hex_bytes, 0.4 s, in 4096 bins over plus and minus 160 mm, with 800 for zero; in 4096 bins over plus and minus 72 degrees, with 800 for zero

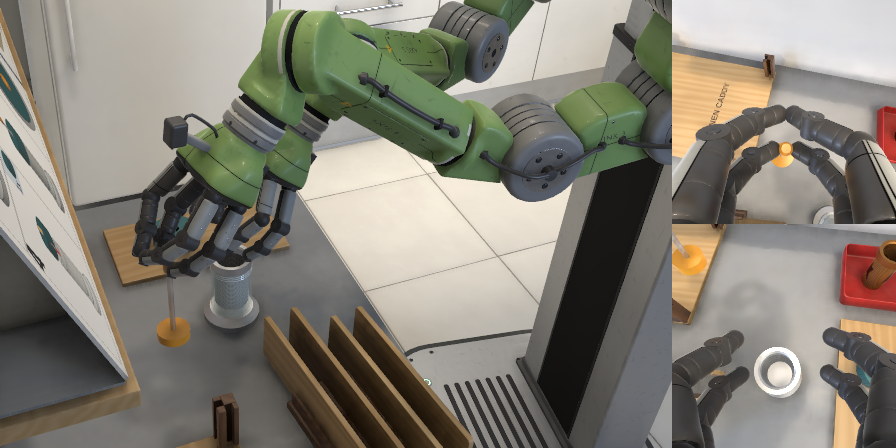R -90 725 880, -54 76 -37, -57 0 83, 65, tips 18 -41 147, 18 40 147, -18 41 147, -18 -40 147. L -139 625 711, -55 75 -38, -58 0 82, 0, tips 18 8 146, 18 -6 146, -18 -10 147, -18 14 147. Camera 865, 4 63 78, 100 -6 0

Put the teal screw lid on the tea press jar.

809BB77AE8096297C39678008737F18007737F280077A7F78008877F758EAA25D579480388BFFF800800800800800800800800800800800800
